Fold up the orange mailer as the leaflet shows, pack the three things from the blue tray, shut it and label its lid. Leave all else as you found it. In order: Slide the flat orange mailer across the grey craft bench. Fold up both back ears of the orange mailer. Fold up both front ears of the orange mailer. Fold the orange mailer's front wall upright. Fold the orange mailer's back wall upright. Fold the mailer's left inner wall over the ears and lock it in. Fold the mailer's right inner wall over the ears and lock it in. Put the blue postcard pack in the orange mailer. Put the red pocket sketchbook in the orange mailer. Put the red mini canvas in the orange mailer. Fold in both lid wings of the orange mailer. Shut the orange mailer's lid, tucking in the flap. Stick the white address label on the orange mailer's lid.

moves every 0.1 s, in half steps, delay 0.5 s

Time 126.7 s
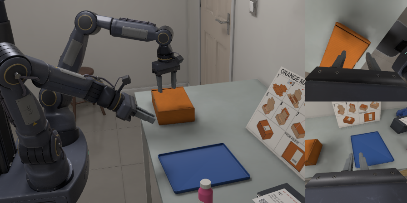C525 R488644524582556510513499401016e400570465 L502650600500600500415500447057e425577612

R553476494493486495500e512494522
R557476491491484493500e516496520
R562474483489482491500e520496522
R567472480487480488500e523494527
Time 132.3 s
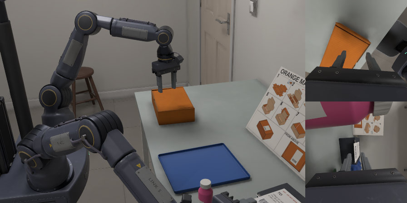C525 R552666434582520553517402510026e456612449 L502650600500600500415500447057e425577612

hold
hold
hold
hold
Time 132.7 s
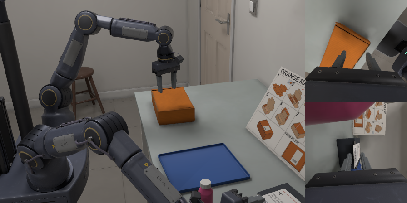C525 R558667437582520553517402511026e459614451 L502650600500600500415500447057e425577612

hold
R498498502500500500474 L498498502500500500482
hold
hold
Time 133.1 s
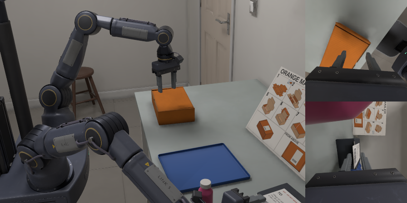C525 R559667438582521553517402511026e459614451 L502650600500600500415500447057e425577612

hold
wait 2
R498494500500500498500
R494472499506500487500
R490444497513500475500
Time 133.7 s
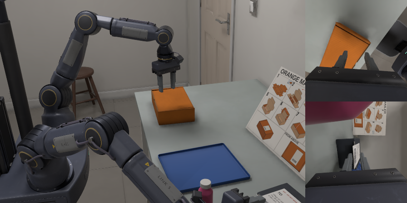C525 R559667438582521553518402511014e459614451 L502649600500600500415500447042e425577612

R489408495513500473500
R492382501511500479500
R493372511 L498500502
R491380523502500496500
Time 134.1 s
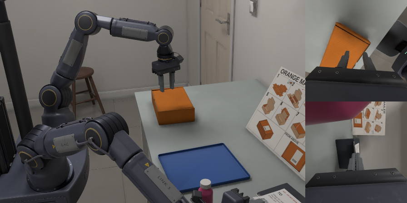C525 R559666438583519553517402509000e459614451 L502650600500600500415500447039e425577612

R482406554
R469432589500504500500
R463460612
R458480616500504500500
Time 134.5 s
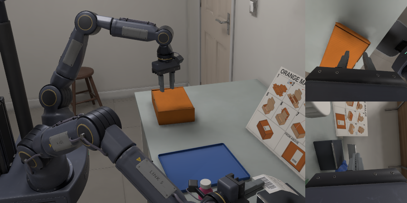C525 R557646438584501554501400500000e455609450 L502649600500600500415500447039e425577612

R458492620500504500500
R455494622500504500500
R458498618500504500500
R458500618500504500500
